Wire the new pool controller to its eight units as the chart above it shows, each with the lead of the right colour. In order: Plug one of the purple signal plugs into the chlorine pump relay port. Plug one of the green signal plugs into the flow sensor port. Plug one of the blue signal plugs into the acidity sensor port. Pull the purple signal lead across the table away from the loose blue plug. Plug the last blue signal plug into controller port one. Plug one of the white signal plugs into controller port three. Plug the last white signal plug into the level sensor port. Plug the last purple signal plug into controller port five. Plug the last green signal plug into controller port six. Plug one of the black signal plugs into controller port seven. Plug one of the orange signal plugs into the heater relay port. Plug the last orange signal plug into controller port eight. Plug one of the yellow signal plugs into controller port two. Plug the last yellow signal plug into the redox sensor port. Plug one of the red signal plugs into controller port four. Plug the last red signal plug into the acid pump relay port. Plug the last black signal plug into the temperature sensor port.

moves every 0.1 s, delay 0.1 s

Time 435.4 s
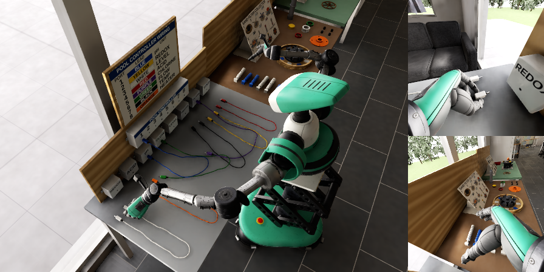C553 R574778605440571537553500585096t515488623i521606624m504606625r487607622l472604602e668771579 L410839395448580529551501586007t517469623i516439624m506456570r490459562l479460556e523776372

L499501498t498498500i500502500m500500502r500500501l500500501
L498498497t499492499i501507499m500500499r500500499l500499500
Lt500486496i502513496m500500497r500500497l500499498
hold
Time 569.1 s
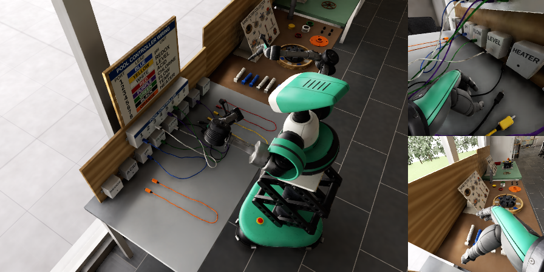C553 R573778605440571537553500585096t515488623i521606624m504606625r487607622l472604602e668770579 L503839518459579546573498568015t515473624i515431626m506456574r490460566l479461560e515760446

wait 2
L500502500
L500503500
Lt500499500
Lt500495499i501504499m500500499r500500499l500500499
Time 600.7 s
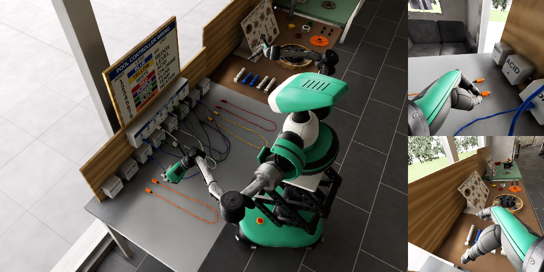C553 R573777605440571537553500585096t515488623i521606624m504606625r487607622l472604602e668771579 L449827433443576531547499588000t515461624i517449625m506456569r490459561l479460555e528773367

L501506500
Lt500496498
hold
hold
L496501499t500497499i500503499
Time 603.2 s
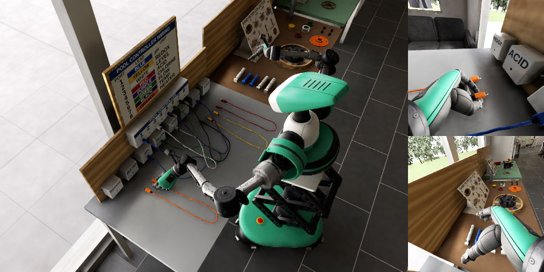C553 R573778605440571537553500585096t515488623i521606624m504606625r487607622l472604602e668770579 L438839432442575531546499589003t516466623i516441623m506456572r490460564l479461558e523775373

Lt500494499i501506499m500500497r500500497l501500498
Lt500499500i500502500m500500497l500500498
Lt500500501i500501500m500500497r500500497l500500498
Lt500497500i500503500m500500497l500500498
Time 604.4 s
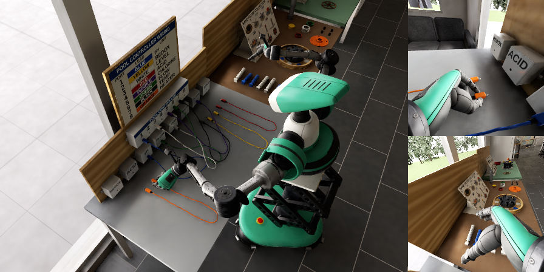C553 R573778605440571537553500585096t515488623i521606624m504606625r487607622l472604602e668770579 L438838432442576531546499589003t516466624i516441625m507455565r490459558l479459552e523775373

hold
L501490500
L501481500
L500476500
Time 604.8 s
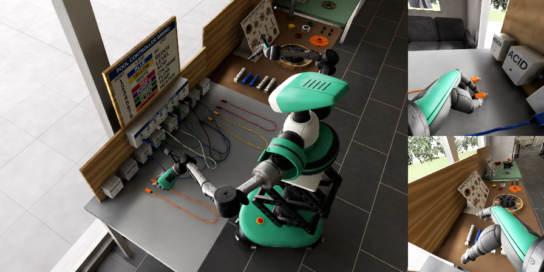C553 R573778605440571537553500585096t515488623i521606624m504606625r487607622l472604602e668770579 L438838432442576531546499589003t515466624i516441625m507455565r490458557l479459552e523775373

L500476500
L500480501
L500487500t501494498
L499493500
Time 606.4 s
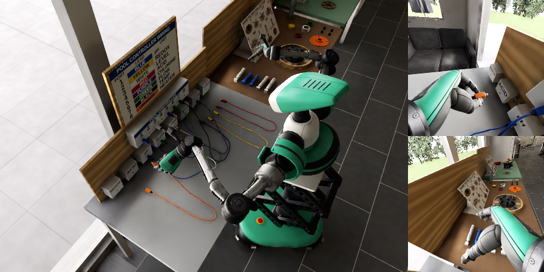C553 R573777605440571537553500585096t515488623i521606624m504606625r487607622l472604602e668770579 L447794430442575532547499588003t516466624i516441625m507455564r490457557l478458551e530772365

L529481536499500500500t501485495i502514494r500500499e486481519
L530492542499501500500e483479525
L530499544
L529500545
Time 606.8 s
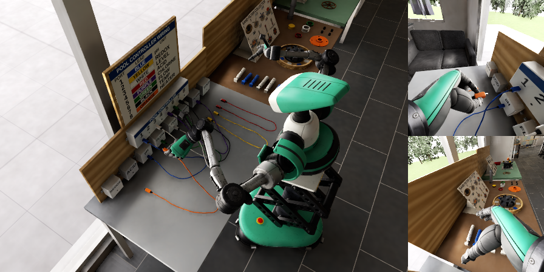C553 R573778605440571537553500585096t515488623i521606624m504606625r487607622l472604602e668771579 L460787445442575532547499588002t516465624i516442625m507455563r490457556l478458551e525765371

L529502545499500500500t501488496i502512496
L529502545499501500500t501490497i501510497
L529501546t501491497i501509497e487477542
L529501545t501493498i501508498e494467545
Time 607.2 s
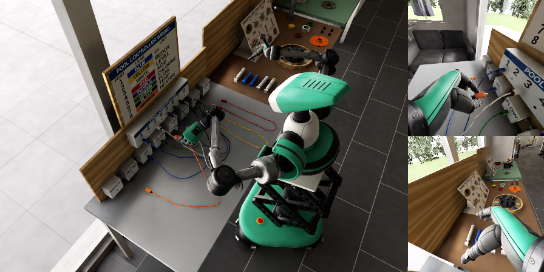C553 R573778605440571537553500585096t515488623i521606624m504606625r487607622l472604602e668770579 L472788465443575532548500588002t516465624i516441625m507455563r490457556l478458551e517757386

L529501544t501494498i501507498e500463547
L529501544499500500500t501492497i501509497e506462550
L528500544t501490497i502510496e512463552
L528500544500501500500t501489497i502512496e515470551
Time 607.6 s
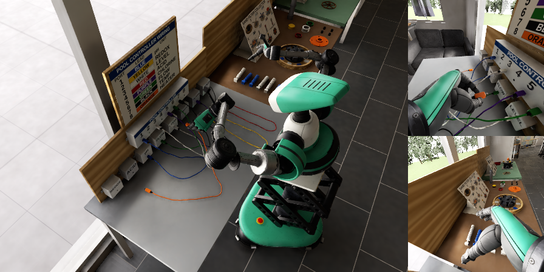C553 R573778605440571537553500585096t515488623i521606624m504606625r487607622l472604602e668770579 L485788485442575532548500588003t516466624i516441625m507455563r490457556l478458551e517743407

L528501544500501500500t501487496i502513496e516478551
L528502545t501485495i502514495e518484552
L526504545500501500500e516493549
L518516542t502486495
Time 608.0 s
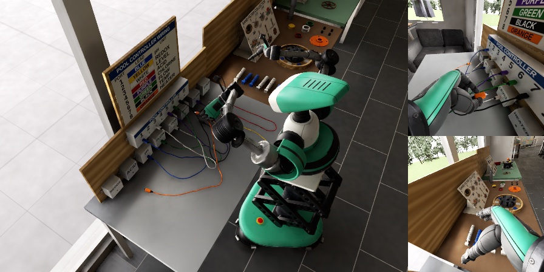C553 R573777605440571537553500585096t515488623i521606624m504606625r487607622l472604602e668770579 L497789504443575532549500587002t516465624i516442625m507455563r490457556l478458551e524732429

L507529537
L493539528
L484545519
L480547514e491530517
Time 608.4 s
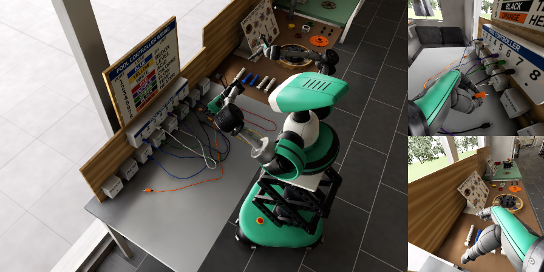C553 R573778605440571537553500585096t515488623i521606624m504606625r487607622l472604602e668770579 L498803519443576532549500587002t516465624i516442625m507455563r490457556l478458551e526738447

L480545512e492530515
L481539511e494527513
L482531510
L483519509500501501500e496519505
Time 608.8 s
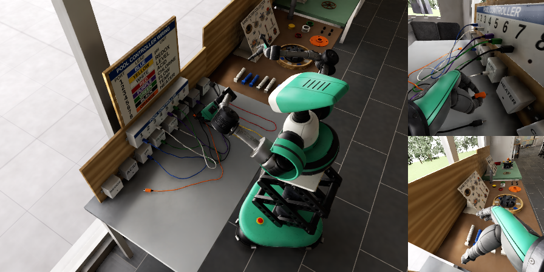C553 R573777605440571537553500585096t515488623i521606624m504606625r487607622l472604602e668771579 L490820525443576532549500587002t516465624i516442625m507455563r490457556l478458551e523750455

L485510509e495519503
L488503506e496513501
L493501503t501488496i502512495
L496499501t501490497i502511496
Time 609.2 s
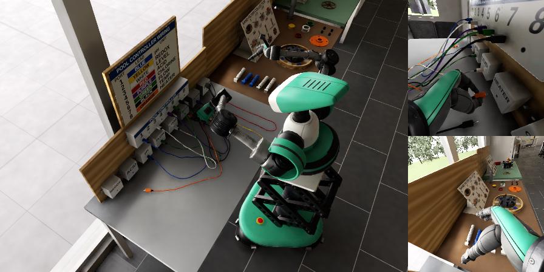C553 R573778605440571537553500585096t515488623i521606624m504606625r487607622l472604602e668770579 L485825528443576532550501587002t516465624i516442625m507455563r490457556l478458551e522758457

Lt500495499i501506498
L499500500
Lm500500501r500500501l500500501
Lt501493498
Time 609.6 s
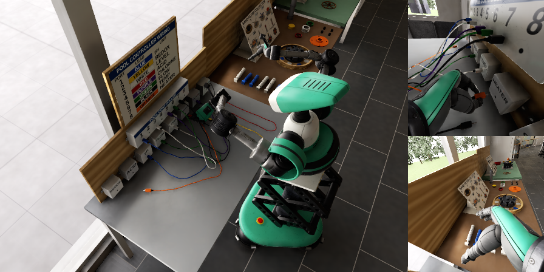C553 R573778605440571537553500585096t515488623i521606624m504606625r487607622l472604602e668770579 L484825528443575532550501587003t516467624i516442625m507455563r490457556l478458551e522758457

hold
hold
L499501503501501499500
L498502507501501498500
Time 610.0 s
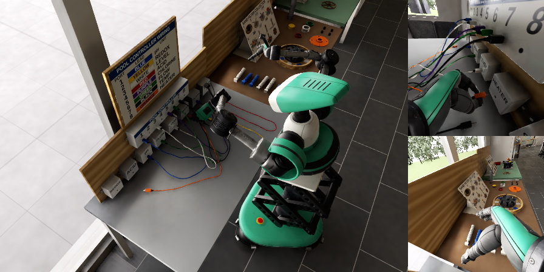C553 R573778605440571537553500585096t515488623i521606624m504606625r487607622l472604602e668770579 L484825528443575532550500587003t516466624i516441625m507455564r490457557l478458552e522758457

L497503508500501497500
L498502507500501497500
hold
L500500501
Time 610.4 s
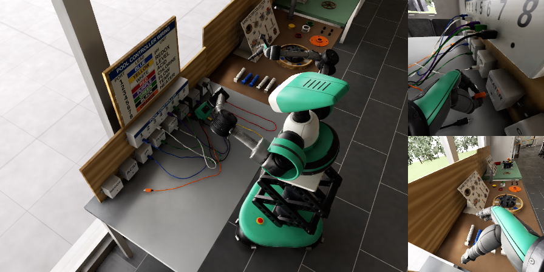C553 R573778605440571537553500585096t515488623i521606624m504606625r487607622l472604602e668770579 L483826531446577533551498586003t516466624i516441625m507455564r490457557l478458552e522760459

hold
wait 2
L498499501
L497499502499499500500
L496500502
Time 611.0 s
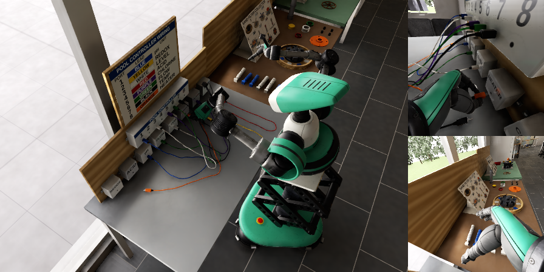C553 R573778605440571537553500585096t515488623i521606624m504606625r487607622l472604602e668770579 L482826532446577534551498586003t516466624i516441625m507455564r490457557l478458552e522760459

L496500502
L496499502
L497499503
L497500503
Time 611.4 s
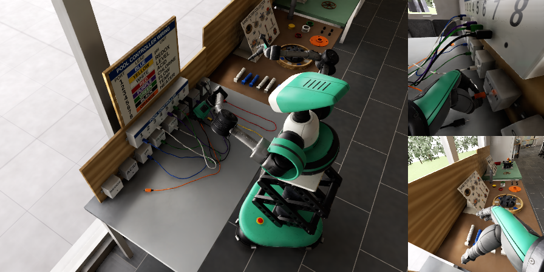C553 R573778605440571537553500585096t515488623i521606624m504606625r487607622l472604602e668770579 L481826532446578532550499586003t516466624i516441625m507455564r490457557l478458552e523761460

L496500504500499500500
Lt502492498i501508498
Lt502494498i501506498
hold
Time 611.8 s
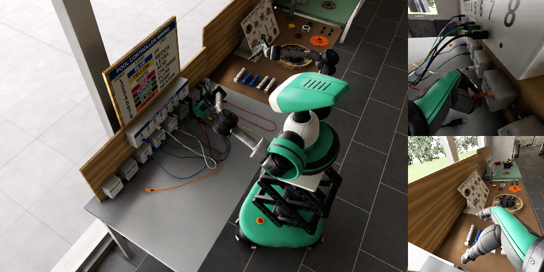C553 R573778605440571537553500585096t515488623i521606624m504606625r487607622l472604602e668770579 L480826534446578532549499587003t515466624i516441625m507455564r490457557l478458552e524762462

Lt502493498i501508497
Lt502491498i502510497r500500499l501500499
Lt502489497i502512496m500500499
L500500499t502487496i502513495
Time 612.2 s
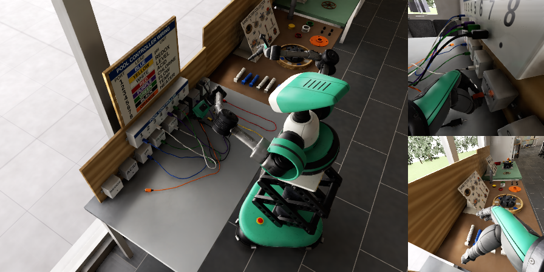C553 R573777605440571537553500585096t515488623i521606624m504606625r487607622l472604602e668770579 L480826534446578532550499587003t516466624i516441625m507455564r490457557l478458551e524762462

L500500498t502486495i502515494
L499500499t502488496i502512496
L499500501t502493498i501507498
L499499501t502494498i501506498
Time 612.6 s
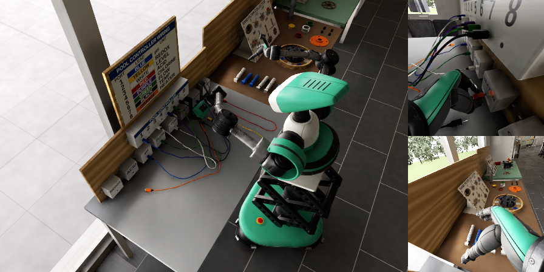C553 R573778605440571537553500585096t515488623i521606624m504606625r487607622l472604602e668770579 L479826533446578532550499587002t515465624i516442625m507455563r490457556l478458551e523762461

L498499501t502492498i501509497
Lt502490497i501510496
Lt503489497i502511496
Lt503487496i502513496
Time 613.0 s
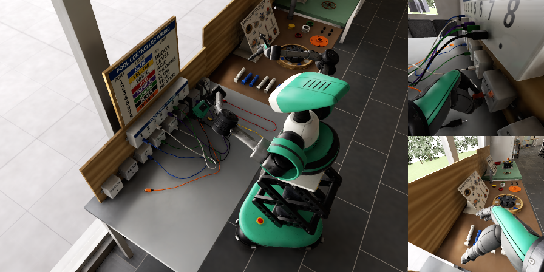C553 R573777605440571537553500585096t515488623i521606624m504606625r487607622l472604602e668770579 L479826533446578532550499587003t515466624i516442625m507455563r490457556l478458551e524762461

Lt503485495i502514495
hold
hold
L500501499
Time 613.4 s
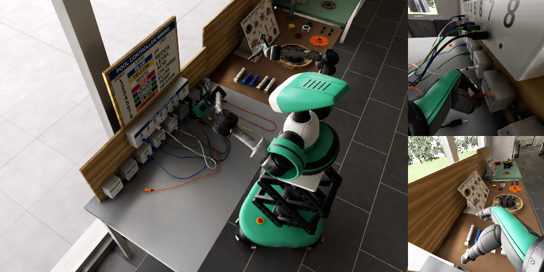C553 R573777605440571537553500585096t515488623i521606624m504606625r487607622l472604602e668770579 L479826533446578532550499587002t515465624i516442625m507455563r490457556l478458551e524762461

L501501498
L500501500t503488497i502512496
Lt502493498i501507498
L499500501t503494498
